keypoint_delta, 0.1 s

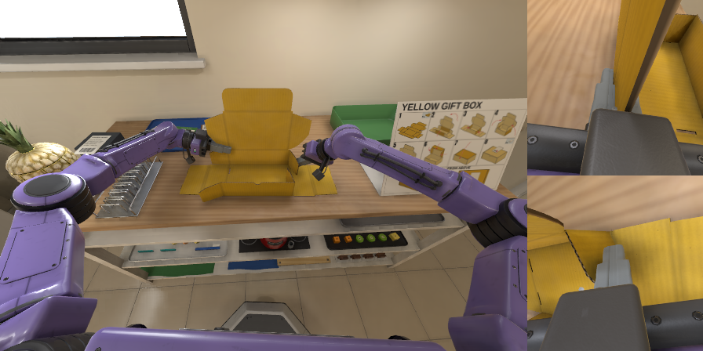R 133 451 476, -44 78 45, 87 49 0, 0. L -133 419 516, 96 28 0, 0 0 -100, 6. Base. Head 2 48. Camera 500, 0 74 67, 100 0 0

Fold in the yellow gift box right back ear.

R436492492544523500547514500 L501502501501497506501497493 B500500500
